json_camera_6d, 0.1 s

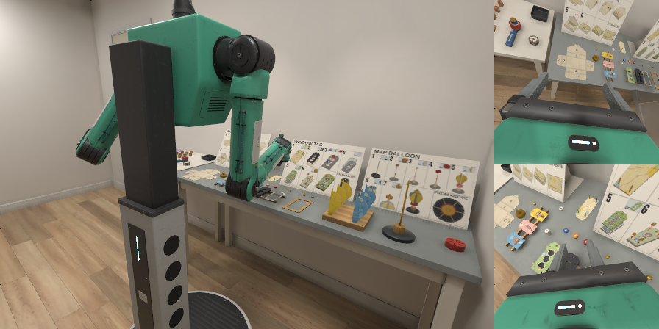R 148 0 1314, -6 42 91, 100 0 6, 39. L -527 -188 1424, 59 47 65, 72 4 -69, 110. Base. Camera 500, 2 -97 -26
{"right": {"position": [0.148, 0.000, 1.314], "rotation": [-0.024, -0.909, 0.417, 0.998, 0.003, 0.064], "gripper": 0.039}, "left": {"position": [-0.527, -0.188, 1.424], "rotation": [0.352, -0.882, 0.314, 0.724, 0.044, -0.688], "gripper": 0.110}, "base": [0.000, 0.000, 0.000]}

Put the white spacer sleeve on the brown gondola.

{"right": {"position": [0.146, 0.000, 1.315], "rotation": [-0.024, -0.909, 0.417, 0.998, 0.003, 0.064], "gripper": 0.039}, "left": {"position": [-0.529, -0.187, 1.424], "rotation": [0.351, -0.882, 0.313, 0.724, 0.044, -0.688], "gripper": 0.110}, "base": [0.004, 0.055, 0.000]}
